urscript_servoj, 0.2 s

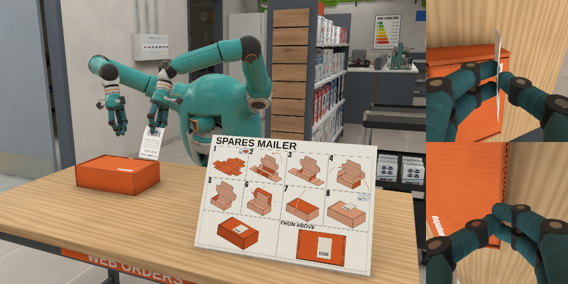R joints 145 86 -106 113 116 -69 -135, 491 -209 181, 14 23 -96, -98 -7 -16, 0, tips 0 -5 144, 12 3 146, -12 3 146. L joints 154 44 -106 98 -81 67 84, 555 -9 216, 47 -1 -88, 88 1 47, 0, tips 0 8 145, 12 -6 146, -12 -5 146. Torso joints 380. Base. Camera 1721 725 501, -89 -39 -24, -40 92 -1
servoj([2.5287, 1.5068, -1.8530, 1.9730, 2.0222, -1.2017, -2.3528]) # right
rq_move(255) # right
set_thumb([0.000, -0.005, 0.144]) # right
set_index([0.012, 0.003, 0.146]) # right
set_middle([-0.012, 0.003, 0.146]) # right
servoj([2.6854, 0.7601, -1.8517, 1.7138, -1.4124, 1.1645, 1.4583]) # left
rq_move(255) # left
set_thumb([0.000, 0.008, 0.145]) # left
set_index([0.012, -0.006, 0.146]) # left
set_middle([-0.012, -0.005, 0.146]) # left
set_torso([0.380])
set_base([0.000, 0.000, 0.0000])

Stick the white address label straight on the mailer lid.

servoj([2.5288, 1.5057, -1.8529, 1.9727, 2.0222, -1.2017, -2.3519]) # right
set_thumb([0.000, -0.004, 0.144]) # right
servoj([2.6853, 0.7612, -1.8520, 1.7144, -1.4127, 1.1642, 1.4580]) # left
set_thumb([0.000, 0.002, 0.142]) # left
set_index([0.012, -0.001, 0.145]) # left
set_middle([-0.012, 0.002, 0.143]) # left
set_base([0.002, -0.032, 0.0018])
